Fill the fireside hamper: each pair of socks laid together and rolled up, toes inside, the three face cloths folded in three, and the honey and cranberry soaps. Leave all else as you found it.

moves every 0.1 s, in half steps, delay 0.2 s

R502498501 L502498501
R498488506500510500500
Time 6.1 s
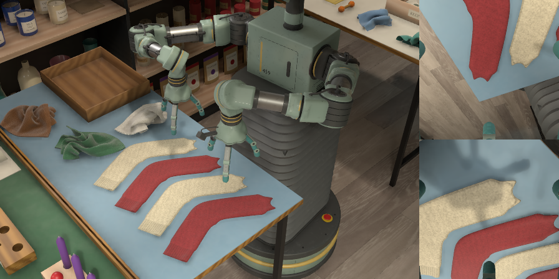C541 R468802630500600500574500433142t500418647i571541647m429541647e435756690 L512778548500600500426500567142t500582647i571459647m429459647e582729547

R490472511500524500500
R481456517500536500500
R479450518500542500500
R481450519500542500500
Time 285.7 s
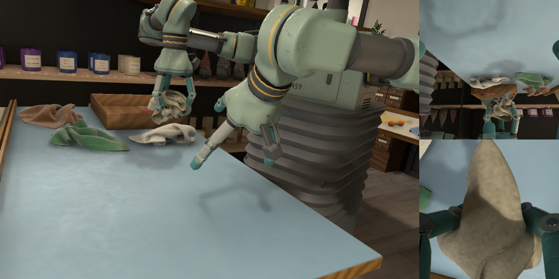C516 R478540456500600500540500408035t500472647i522512647m479512646e456491522 L511539393479577560431532435142t500582647i571459647m429459647e592497378

B499496496
B499494495
B498493494
B498492493
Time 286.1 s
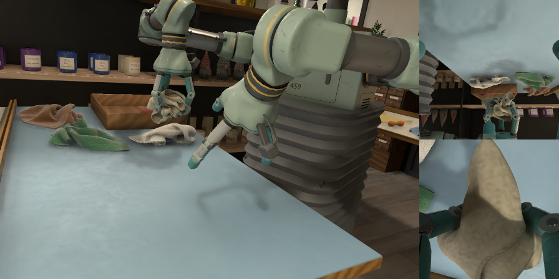C516 R477540458500600500540500408035t500472647i522512647m479512646e456491524 L510539394479577561431532435142t500582647i571459647m429459647e591497378

B498491492
B499490491
B498490491
B498489491
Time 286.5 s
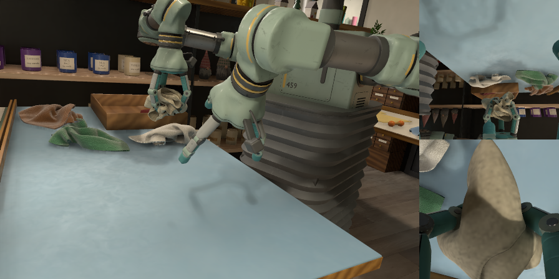C516 R474540463500600500538500407035t500472647i522512647m479512646e455491529 L506539399480577561430532437142t500582647i571459647m429459647e587497381

B498489491
B498489491
B498490491
B498491491
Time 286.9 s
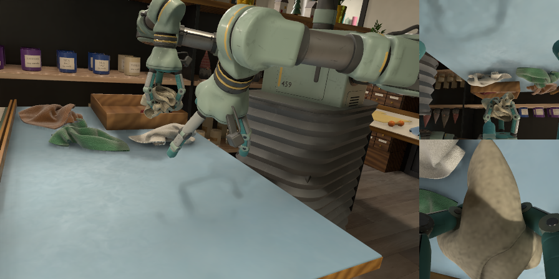C516 R471540469500600500536500407035t500472647i522512647m479512646e452491536 L501539404482577561428532438142t500582647i571459647m429459647e581497385

B498492492
B498492493
B499493495
B499495496
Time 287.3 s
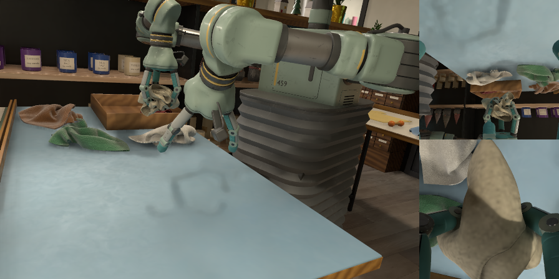C516 R467540476500600500533500406035t500472647i522512647m479512646e451491543 L495539411483577562427532440142t500582647i571459647m429459647e575497388

B500497497
hold
B500499499
B499499499
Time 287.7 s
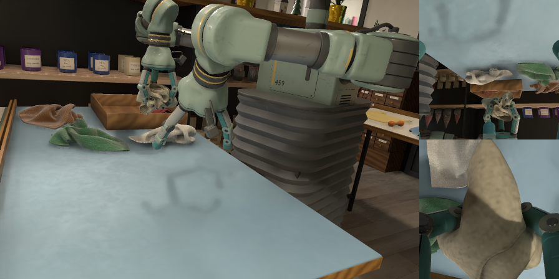C516 R466540479500600500532500405035t500472647i522512647m479512646e450491547 L493539413484577562426532441142t500582647i571459647m429459647e572497390

B499497497
B499495496
B499493495
B499493494
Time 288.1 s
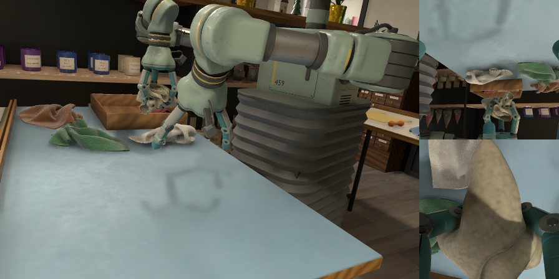C516 R466540480500600500531500405035t500472647i522512647m479512646e450491548 L493539414484577562425532442142t500582647i571459647m429459647e572497391

B498492492
B498491491
B498490491
B498489491
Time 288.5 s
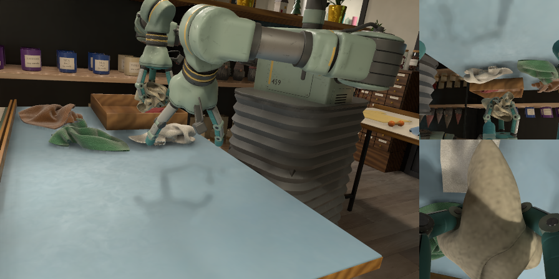C516 R463540485500600500530500404035t500472647i522512647m479512646e449491553 L489539419486577563424532443142t500582647i571459647m429459647e568497394

B498489491
B498489491
B498490491
B498490491
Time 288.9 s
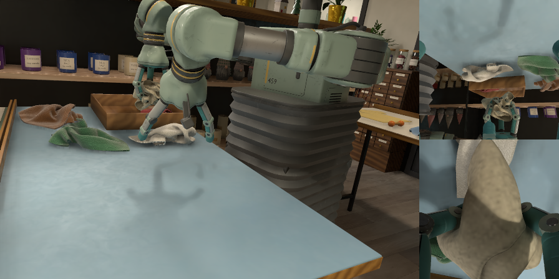C516 R460540492500600500527500404035t500472647i522512647m479512646e448491560 L484539425487577563423532445142t500582647i571459647m429459647e562497398

B498491492
B498492493
B499493494
B499494495
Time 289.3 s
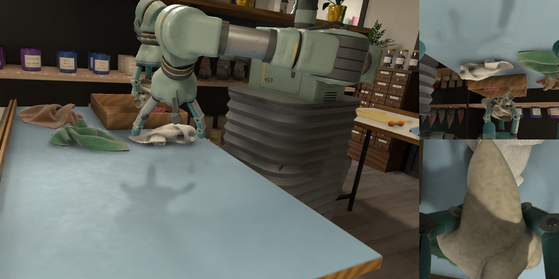C516 R457540498500600500525500403035t500472647i522512647m479512646e447491567 L480539431489577563422532447142t500582647i571459647m429459647e557497402

B499496496
hold
hold
B500499499
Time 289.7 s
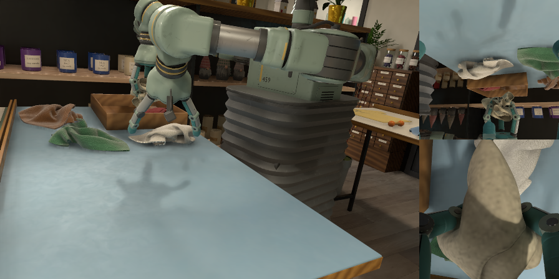C516 R456540503501600500523500403035t500472647i522512647m479512646e446491571 L477539435490577563421532448142t500582647i571459647m429459647e554497405

B500497498
B500496496
B499494495
B498493494
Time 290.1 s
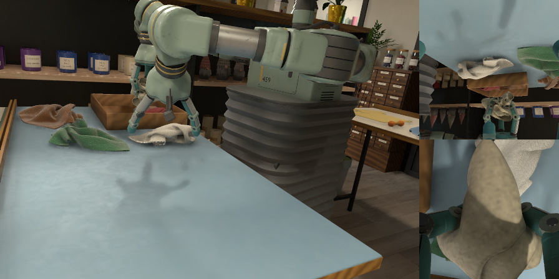C516 R455540503500600500523500403035t500472647i522512647m479512646e446491572 L477539435490577563421532448142t500582647i571459647m429459647e553497405

B498492493
B498491492
B498490491
B498489491
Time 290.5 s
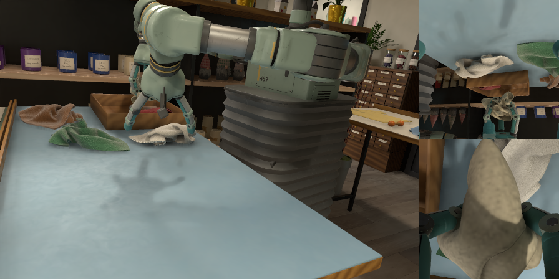C516 R454540508500600500521500402035t500472647i522512647m479512646e445491577 L474539440491577563420532450142t500582647i571459647m429459647e550497408

B498489491
B498489491
B498490491
B498490491
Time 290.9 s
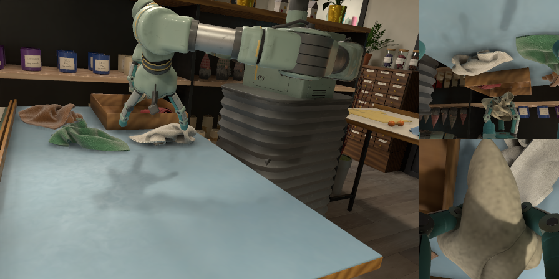C516 R451540516500600500519500402035t500472647i522512647m479512646e445491584 L469539447493577564419532452142t500582647i571459647m429459647e545497413

B498491491
B498491492
B499493493
B499494495
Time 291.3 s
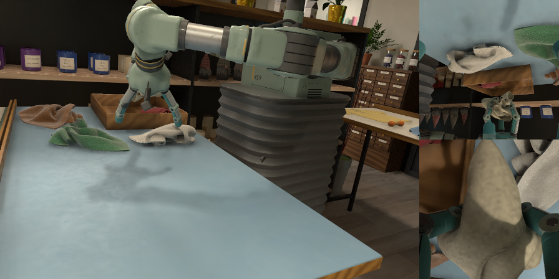C516 R449540523500600500516500401035t500472647i522512647m479512646e444491591 L465539453494577564417532454142t500582647i571459647m429459647e540497418

B499495496
B499496497
hold
hold
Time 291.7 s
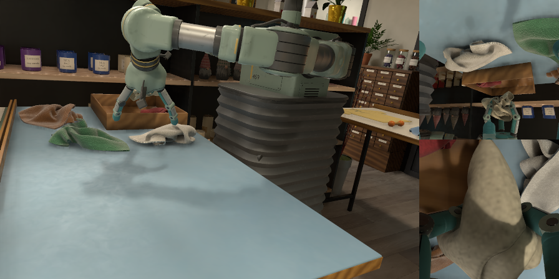C516 R448540527500600500515500401035t500472647i522512647m479512646e444491596 L463539457495577564417532455142t500582647i571459647m429459647e537497421

B500499499
B500497497
B499495495
B499493494
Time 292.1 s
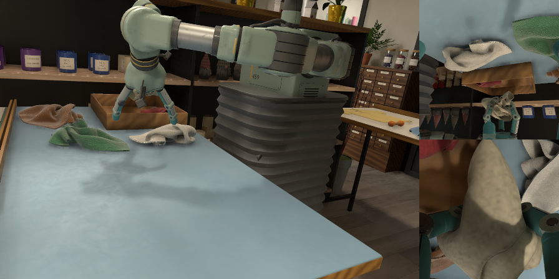C516 R447540527500600500514500401035t500472647i522512647m479512646e444491597 L463539458495577564417532455142t500582647i571459647m429459647e536497421

B498492494
B498491493
B498491492
B498490491
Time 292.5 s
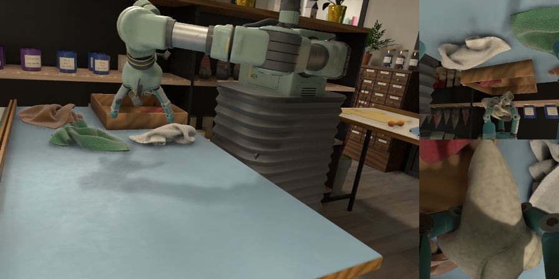C516 R446540532500600500513500401035t500472647i522512647m480512646e444491601 L460539462497577564416532457142t500582647i571459647m429459647e534497424

B498490491
B498489490
B498489490
B498490491
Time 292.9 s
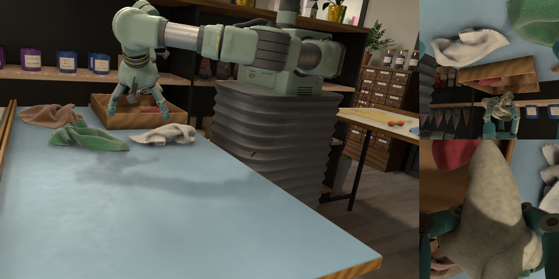C516 R445540538500600500511500401035t500472647i522512647m480512646e444491608 L457539468498577564415532459142t500582647i571459647m429459647e529497429

B498491492
B498491492
B499492493
B499493494
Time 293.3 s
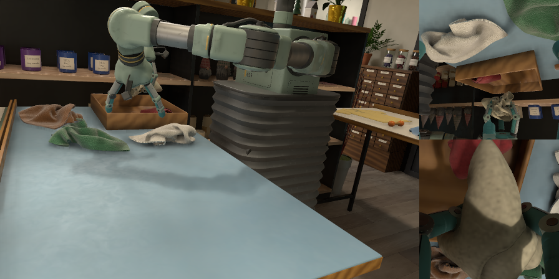C516 R443540547500600500508500400035t500472647i522512647m480512646e444491615 L453539476500577564414532461142t500582647i571459647m429459647e525497434

B499495495
B499496497
B500498498
hold
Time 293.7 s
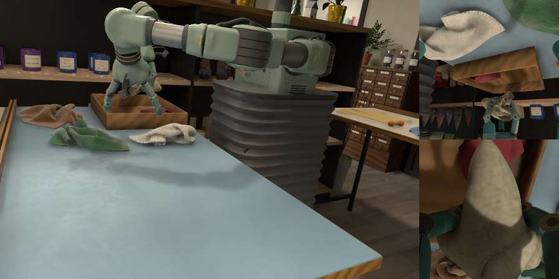C516 R442540551501600500506500400035t500472647i522512647m480512646e444491621 L451539481501577564413532463142t500582647i571459647m429459647e522497438

B499498497
B499496497
hold
hold
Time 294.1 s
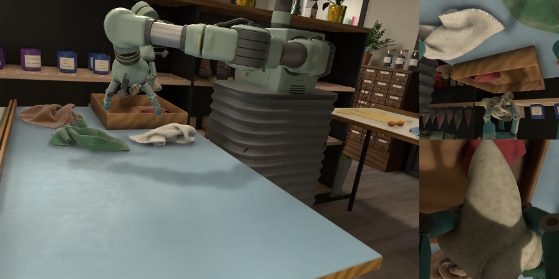C516 R442540552500600500505500400035t500473647i522512647m480512646e444491622 L450539482501577564413532463142t500582647i571459647m429459647e521497439

hold
hold
hold
hold
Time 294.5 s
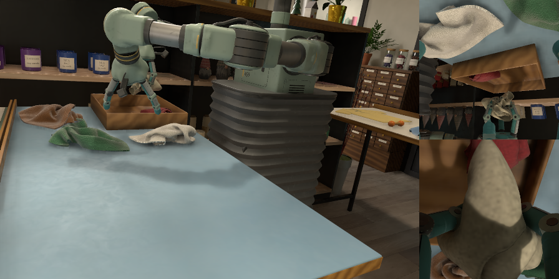C516 R441540554500600500505500400035t500473647i522512647m480512646e444491623 L450539483501577564413532463142t500582647i571459647m429459647e520497440

hold
R498506528500492500500
R494516552500486500500
R493522574500480500500
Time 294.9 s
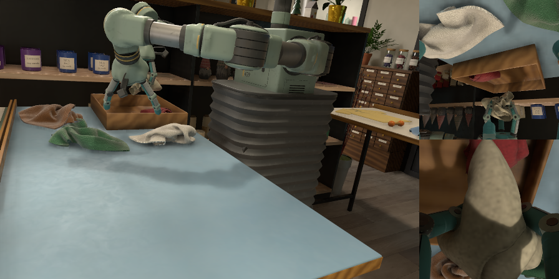C516 R441540554500600500505500400035t500473647i522512647m480512646e444491623 L450539483501577564413532463142t500582647i571459647m429459647e520497440

R493522576500480500500
R493522576500480500500
R493524574500480500500
R493524574500478500500
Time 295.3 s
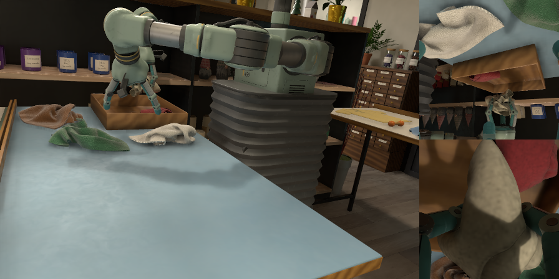C516 R440544566500600500517500401035t500473647i522512647m480512646e447492634 L450539483501577564413532463142t500582647i571459647m429459647e520497440

R493524574500478500500
R493522574500480500500
R493522574500480502500
R493522574502480502500
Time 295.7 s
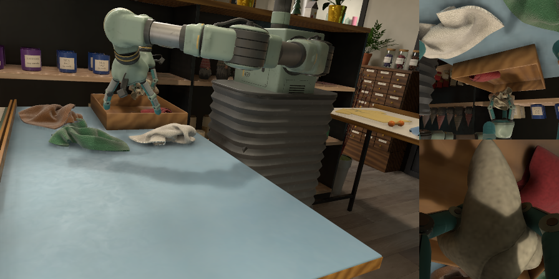C516 R438549579501600500530499405035t500473647i522512647m480512646e453495647 L450539483501577564413532463142t500582647i571459647m429459647e520497440

R493520570502480502500
R497512546
R500504522500494500500
hold
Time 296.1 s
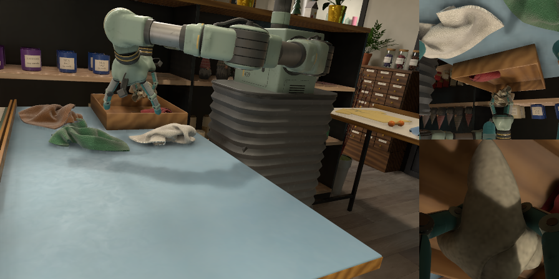C516 R436553593500600500542500409035t500473647i522512647m480512646e460497658 L450539483501577564413532463142t500582647i571459647m429459647e520497440

hold
hold
hold
hold
R502496498
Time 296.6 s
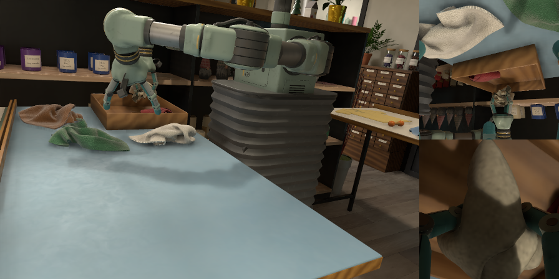C516 R436554594500600500543500410035t500473647i522512647m480512646e461497660 L450539483501577564413532463142t500582647i571459647m429459647e520497440

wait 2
R502498498
R504504498
R506508500
R506510500
R506510500
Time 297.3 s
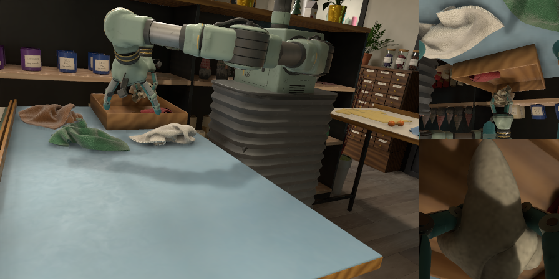C516 R436554594500600500543500410035t500473647i522512647m480512646e461497660 L450539483501577564413532463142t500582647i571459647m429459647e520497440

R506510500
R508510501
R506510500
R506510500
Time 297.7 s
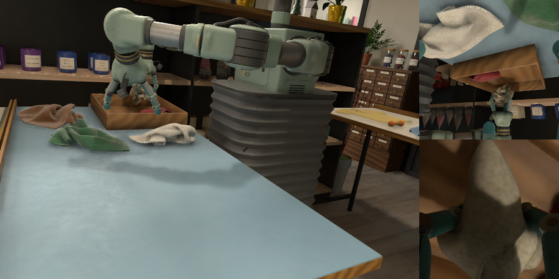C516 R436556594500600500543500410035t500473647i522512647m480512646e461498660 L450539483501577564413532463142t500582647i571459647m429459647e520497440

R506510500
R506510500
R506510500
R506510500
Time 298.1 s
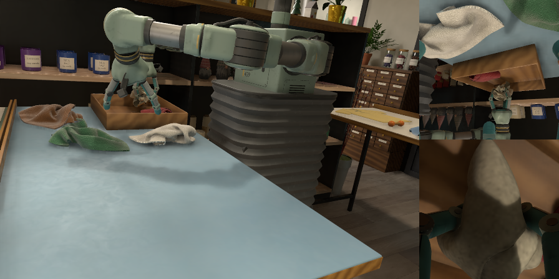C516 R437559594500600500543500410035t500473647i522512647m480512646e462499661 L450539483501577564413532463142t500582647i571459647m429459647e520497440

R506510500
R506508500
R506508500
R506510500
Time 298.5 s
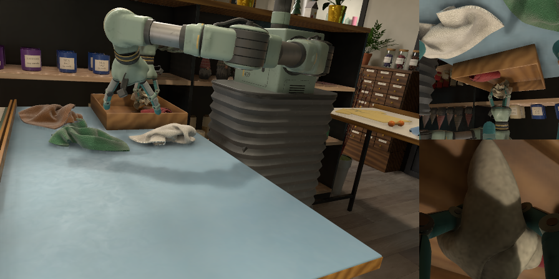C516 R438561594500600500543500410035t500473647i522512647m480512646e462500661 L450539483501577564413532463142t500582647i571459647m429459647e520497440

R506510500
R506510498
R506510498
R506510500
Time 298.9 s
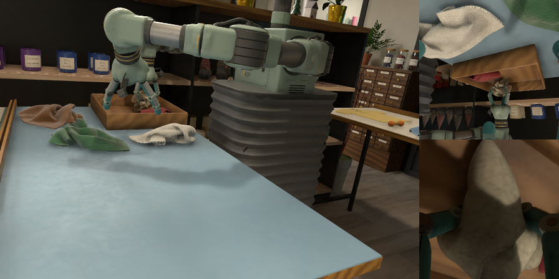C516 R438564595500600500543500410035t500473647i522512647m480512646e462501661 L450539483501577564413532463142t500582647i571459647m429459647e520497440

R508508503
R510508503
R510508503
R510508503
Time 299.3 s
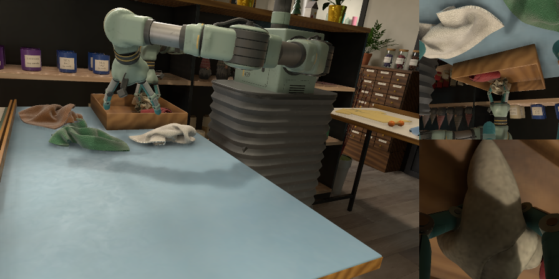C516 R439566595500600500543500410035t500473647i522512647m480512646e462502661 L450539483501577564413532463142t500582647i571459647m429459647e520497440

R510506503
R510508503
R510508503
R510508503
